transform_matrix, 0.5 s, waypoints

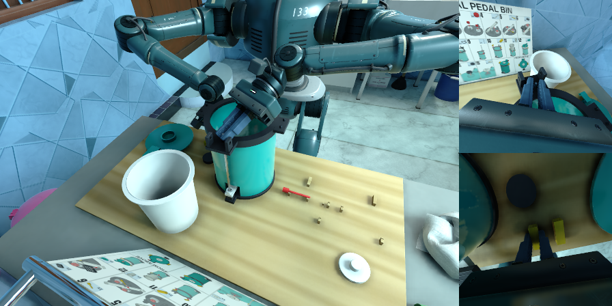R 333 -130 25, 0 0 -100, -4 -100 0, 15. L 527 8 249, 75 -45 -49, -51 -86 1, 11. Base. Camera 874 213 583, -62 -36 -70, -42 90 -9
right matrix: 0.999 -0.041 -0.001 0.333 -0.041 -0.999 -0.002 -0.130 -0.001 0.002 -1.000 0.025; gripper: 0.015
left matrix: 0.429 -0.507 0.747 0.527 -0.240 -0.862 -0.447 0.008 0.871 0.013 -0.492 0.249; gripper: 0.011
base: 0.000 0.000 0.000

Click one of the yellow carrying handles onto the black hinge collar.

right matrix: 0.999 -0.042 0.000 0.333 -0.042 -0.999 -0.002 -0.131 0.000 0.002 -1.000 0.039; gripper: 0.000
left matrix: 0.429 -0.507 0.748 0.524 -0.239 -0.862 -0.447 0.010 0.871 0.013 -0.491 0.264; gripper: 0.014
